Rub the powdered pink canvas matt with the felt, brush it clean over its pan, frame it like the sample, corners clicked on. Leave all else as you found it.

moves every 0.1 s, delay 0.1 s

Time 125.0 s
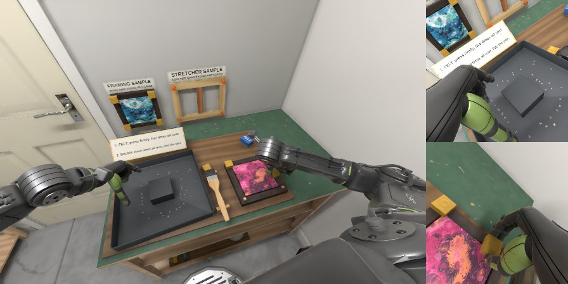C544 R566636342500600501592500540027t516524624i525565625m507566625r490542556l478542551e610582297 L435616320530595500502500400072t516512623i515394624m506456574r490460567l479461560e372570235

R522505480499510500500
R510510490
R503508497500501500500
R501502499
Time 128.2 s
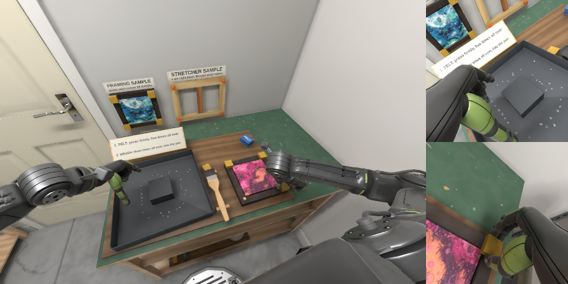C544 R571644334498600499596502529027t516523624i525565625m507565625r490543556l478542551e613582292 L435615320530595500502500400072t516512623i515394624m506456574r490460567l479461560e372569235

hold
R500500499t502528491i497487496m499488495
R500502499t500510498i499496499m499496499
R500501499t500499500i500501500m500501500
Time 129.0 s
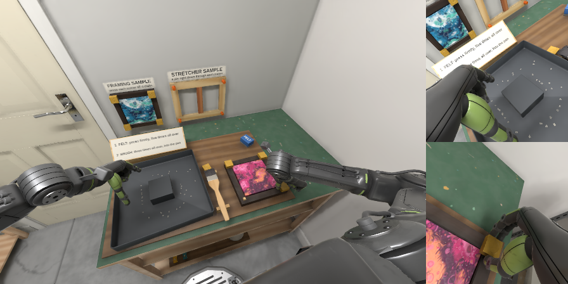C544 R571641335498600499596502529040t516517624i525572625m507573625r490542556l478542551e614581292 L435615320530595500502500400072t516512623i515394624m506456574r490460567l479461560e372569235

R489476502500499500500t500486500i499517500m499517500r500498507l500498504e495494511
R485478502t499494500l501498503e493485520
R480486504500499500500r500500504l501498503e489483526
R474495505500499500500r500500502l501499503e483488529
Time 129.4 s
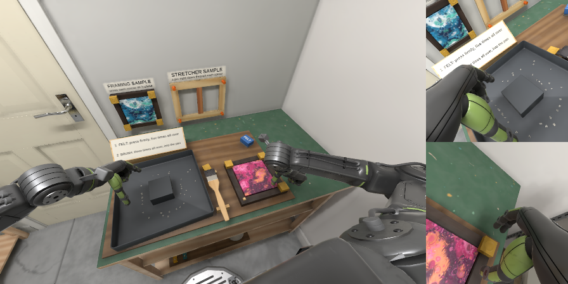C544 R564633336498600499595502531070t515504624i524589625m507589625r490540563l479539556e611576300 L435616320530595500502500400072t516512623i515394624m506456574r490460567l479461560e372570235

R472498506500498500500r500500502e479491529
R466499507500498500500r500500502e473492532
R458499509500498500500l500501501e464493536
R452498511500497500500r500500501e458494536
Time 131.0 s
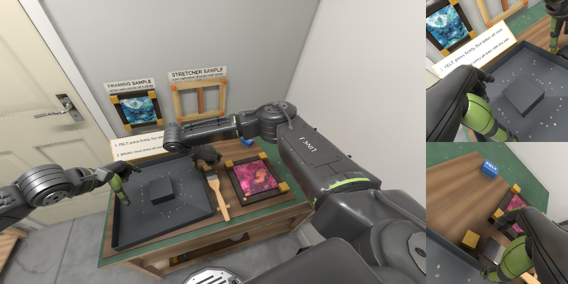C544 R486634355501600499589500546070t515504624i524589625m507589625r490540566l478539560e535563332 L436615319530595500502499400072t516512623i515394624m506456574r490460567l479461560e373569235

R487513503
R498512500
hold
hold
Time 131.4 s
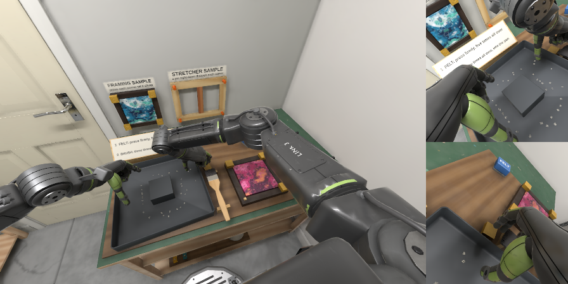C544 R482639356500600500589500547070t515504624i524589625m507589625r490540566l478539560e531566330 L436615319530595500502500400072t516512623i515394624m506456574r490460567l479461560e373569235

hold
hold
hold
R502499500
R503499500
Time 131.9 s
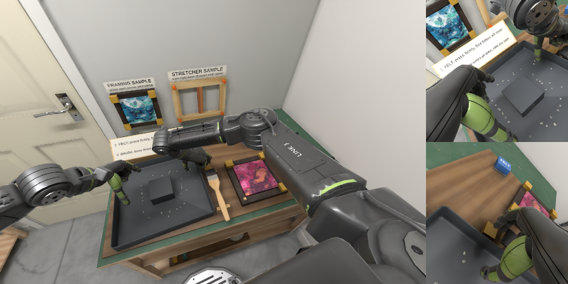C544 R482639356500600500588500547070t515504624i524589625m507589625r490540566l478539560e531566330 L436615319530595500502500400072t516512623i515394624m506456574r490460567l479461560e373569235

R503499500
hold
hold
hold
R503505501
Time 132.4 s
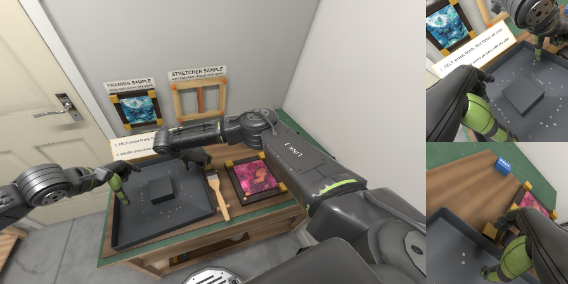C544 R483639356500600500588500547070t515504624i524589625m507589625r490540566l478539560e531566331 L436615319530595500502500400072t516512623i515394624m506456574r490460567l479461560e373569235

R505510502
R505514502
R504516501
R503514500
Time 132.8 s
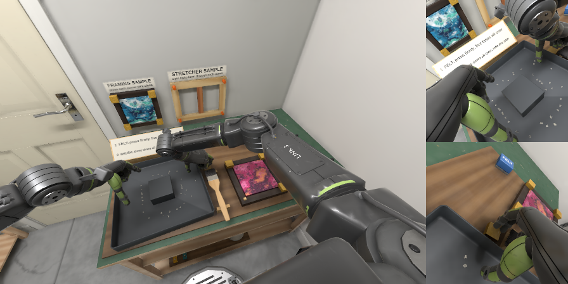C544 R484645357500600500588500547070t515504624i524589625m507589625r490540566l478539560e531569330 L436615319530595500502500400072t516512623i515394624m506456574r490460567l479461560e373569235

R502510500501500500500
R502505502
R503505505
R505505509m501501501
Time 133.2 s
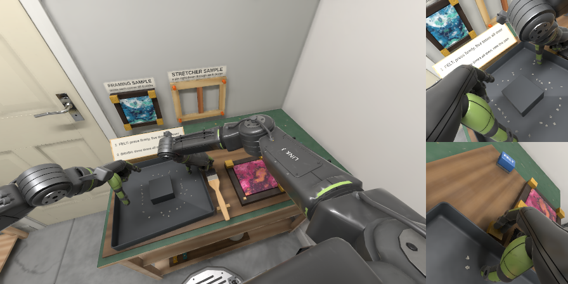C544 R485647359501600501589499546069t515504624i523588625m506588624r490540566l478539560e530570330 L436615320530595500502500400072t516512623i515394624m506456574r490460567l479461560e373569236

R507505511
R507505511m501502502
R507504510i501503500m501504502
hold
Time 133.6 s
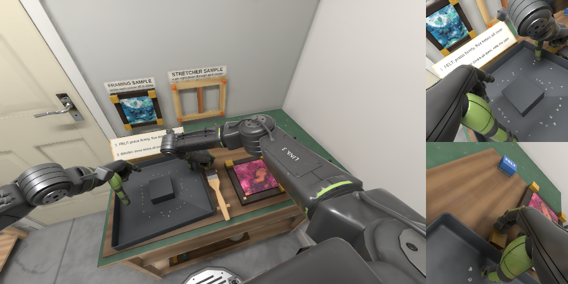C544 R487647363502600501589498546069t515504624i524590625m505588625r490540566l478539560e531570330 L436615320530595500502500400072t516512623i515394624m506456574r490460567l479461560e373569236

R502504502i500501500m502507502
Ri500499500m501501501
hold
Rm501496500
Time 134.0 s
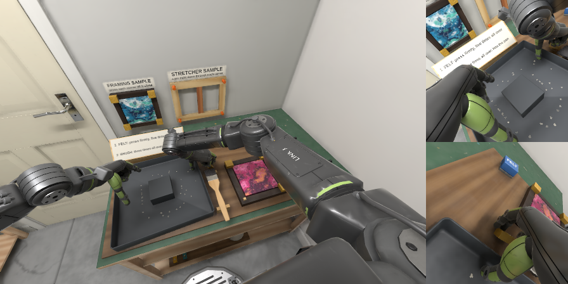C544 R487647363501600501589499546073t515504624i524589625m507595626r490540566l478539560e531571330 L436615319530595500502500400072t516512623i515394624m506456574r490460567l479461560e373569235

Rm501495500
Rm500494500
Rm500493500
hold
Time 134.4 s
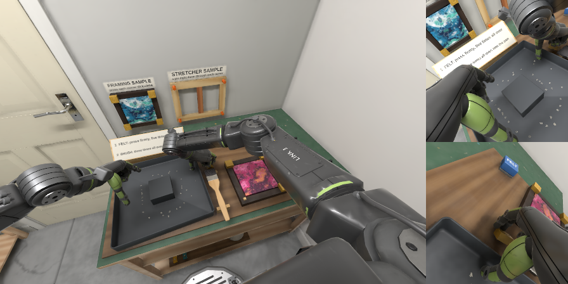C544 R487647363501600501589499546072t515504624i524589625m507593625r490540566l478539560e532571330 L436615319530595500502500400072t516512623i515394624m506456574r490460567l479461560e373569235

Rm500493500
Rm500492500
R499501498
R497500497m500492500
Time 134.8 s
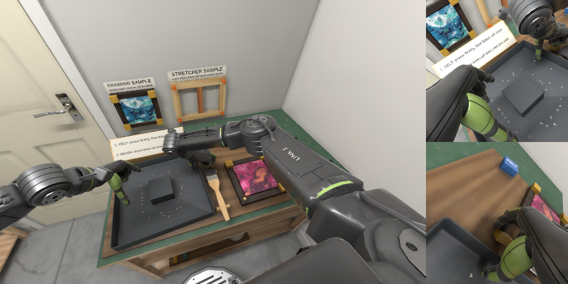C544 R487647363501600501589499546072t515504624i524589625m506592625r490540566l478539560e531571330 L436615319530595500502500400072t516512623i515394624m506456574r490460567l479461560e373569235

R494500495m500491500
R493500495
R493501494m500490500
R493502495
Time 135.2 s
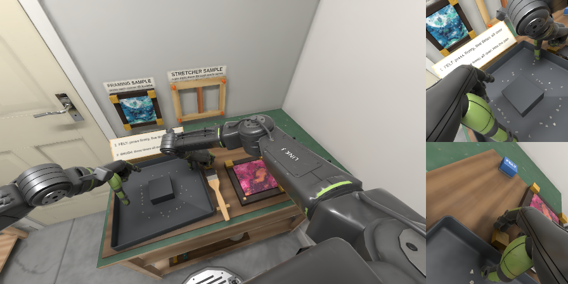C544 R484646362501600501588498547068t515504624i524589625m506585624r490540566l478539560e530570330 L436615320530595500502500400072t516512623i515394624m506456574r490460567l479461560e373569235

R496499496m500496501e498498499
R499493497m500499501e501494501
R501488499m500501501e503491502
R502484499m500505500
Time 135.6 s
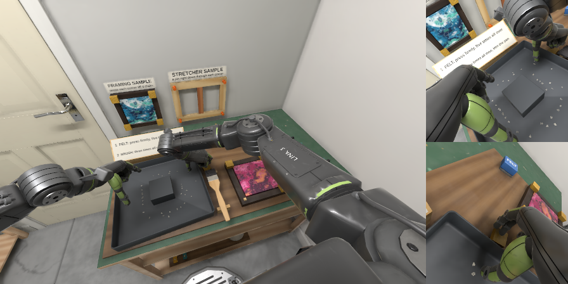C544 R484644361500600500588500547067t515504624i524589625m507583626r490540566l478539560e530569329 L436616319530595500502500400072t516512623i515394624m506456574r490460567l479461560e373570235

R505479500498499501500m500506500
R510476501495498501500
R516481502491498502500
R521492503489498502500
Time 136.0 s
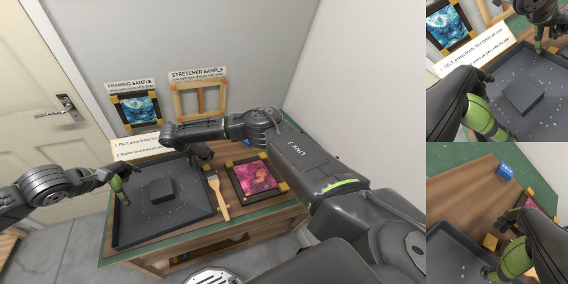C544 R487636361499600493587504548070t515504624i524589625m507589625r490540566l478539560e536564332 L436616319530595500502500400072t516512623i515394624m506456574r490460567l479461560e373570235

R520499503490498502500
R515500502493498502500
R508500500496499501500
hold
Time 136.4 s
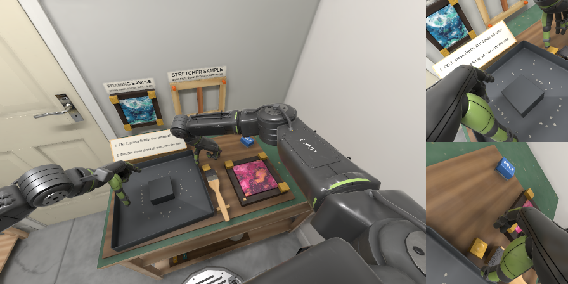C544 R493637362497598481586512549070t515504624i524589625m507589625r490540566l478539560e542564333 L436616319530595500502500400072t516512623i515394624m506456574r490460567l479461560e373570235

hold
hold
Rt500503500i500498500m500499500
R501499499501500499500t500514501i500487500m500488500
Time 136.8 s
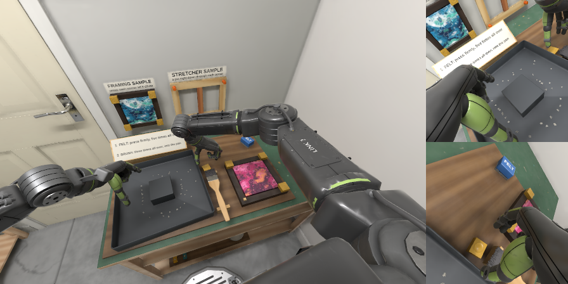C544 R493637362497598482586512549068t515505624i524588625m507588625r490540566l478539560e542564333 L436616319530595500502500400072t516512623i515394624m506456574r490460567l479461560e373570235

R500500499501500498500
R499501499501500497500t500502500i500499500m500500499
R499501498502501497500t501510499i499497500m500497499r500500499l501500499
R500501498502501497500t500502500i500497500m500497500r500499500l501500500
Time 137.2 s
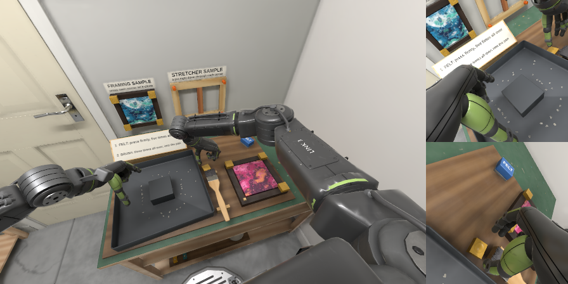C544 R493637362501599483587507549052t515514624i524581625m507582625r490540566l478539560e540564332 L436616319530595500502500400072t516512623i515394624m506456574r490460567l479461560e373570235

R500501499i500495500m500495500
R500502499501500498500t500502500i500498500r500500501
R501504499t500499500m500499500
R501507499
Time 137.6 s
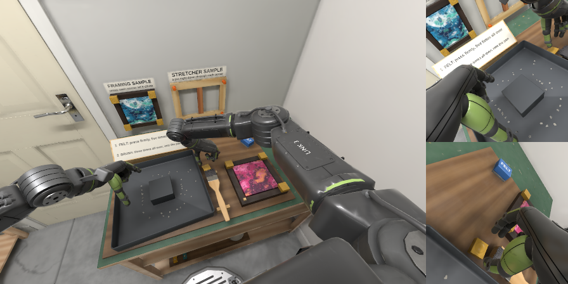C544 R493639362504599485587504549043t515519624i524576625m507577625r490540566l479539560e537565332 L436616319530595500502500400072t516512623i515394624m506456574r490460567l479461560e373570235

R501511499t500499500
R501515499e494506498
R501516499
R501516499
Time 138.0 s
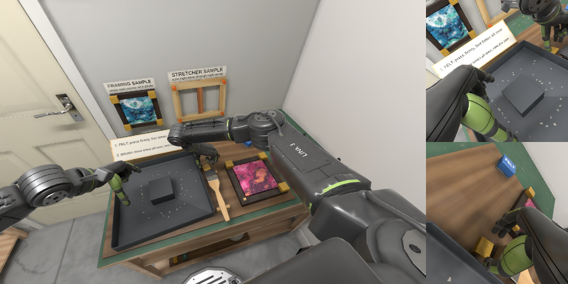C544 R493645362504599485587504549041t515520624i524576625m507576625r490540567l479539560e536568331 L436616319530595500502500400072t516512623i515394624m506456574r490460567l479461560e373570235

R501515499t500497500
R500514498500500500500
R498510498t502494500
Rt503494501
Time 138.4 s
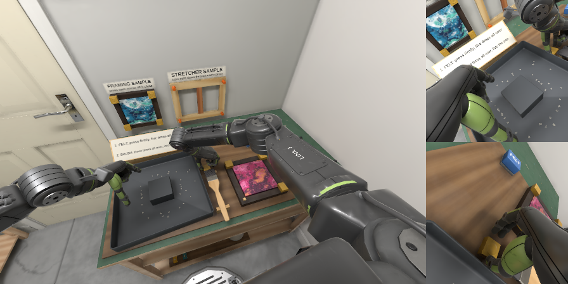C544 R493649363503599485587505548040t512521624i524576625m507576625r490540567l479539560e535571331 L436616320530595500502500400072t516512623i515394624m506456574r490460567l479461560e372570235

Rt505493501
hold
hold
hold
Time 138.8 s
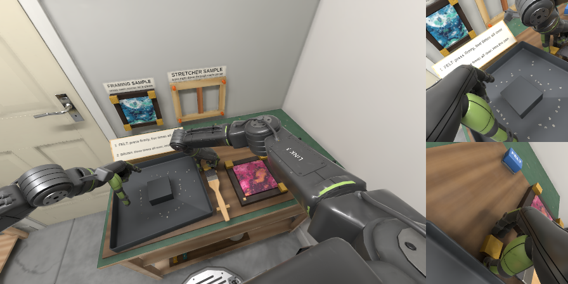C544 R493650362504599485587504548044t516517625i523576625m507576625r490540567l479539560e535571330 L436616319530595500502500400072t516512623i515394624m506456574r490460567l479461560e373570235

hold
hold
Ri501499500
Rt499504500i501495500m500495500
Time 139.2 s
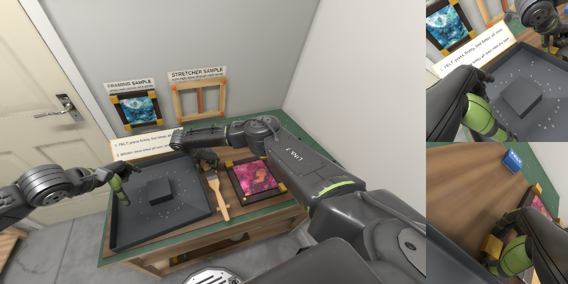C544 R493650362504599485587504548046t517516625i523577625m507576625r490540567l479539560e534571330 L436616319530595500502500400072t516512623i515394624m506456574r490460567l479461560e373570235

Rt499505500
R501499499t498506500i500495500m500495500
Rt499505500i500494500m500495500
Rt499505500i500494500m500495500
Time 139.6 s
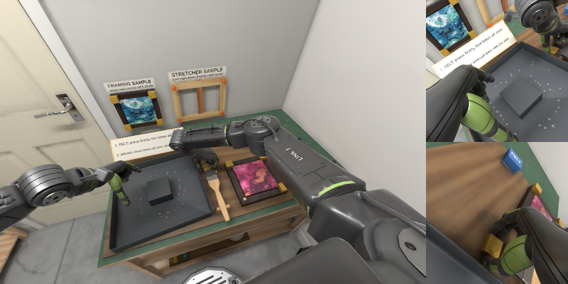C544 R493650362504599485587504549035t515521625i524573626m506570625r490540567l479539560e535571330 L436616319530595500502500400072t516512623i515394624m506456574r490460567l479461560e373570235

Rt500505500i500494500m500495500
Rt500500499i500494500m499500500
Ri500494500
Rt500507499i499496499m500496499r500500499
